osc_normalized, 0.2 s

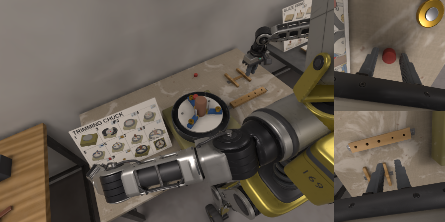R 441 -244 222, 0 0 -100, 0 100 0, 22. L 294 625 17, 0 0 -100, -100 5 0, 42. Base. Camera -45 385 895, 57 -16 -80, -42 -90 -12

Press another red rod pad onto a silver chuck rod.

[0.000, 0.000, 0.000, 0.000, 0.000, 0.000, 0.60, 0.002, 0.000, -0.002, 0.001, 0.002, 0.001, 0.96, 0.000, 0.000, 0.000]
